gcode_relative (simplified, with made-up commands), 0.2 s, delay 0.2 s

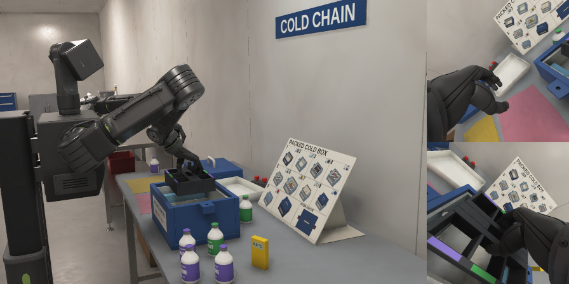R 422 26 189, 0 0 -100, 100 0 0, 34, tips 14 14 105, 20 61 105, 5 61 105, -8 36 47, -18 35 43. L 446 295 258, 0 0 -100, -100 0 0, 34, tips 12 -16 104, 20 -62 105, 5 -63 105, -8 -34 55, -18 -33 50. Base. Camera 42 -1283 563, 33 92 -18, 94 -35 -4

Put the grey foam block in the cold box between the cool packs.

T1 G91 G1 X1.1 Y-0.9 Z-12.6 A-0.2 B0.1 C0.1 S19.4
T1 M100 (thumb) -1.8 -0.1 -0.2
T2 G91 G1 X0.0 Y0.0 Z0.0 A0.0 B0.0 C0.0 S33.9
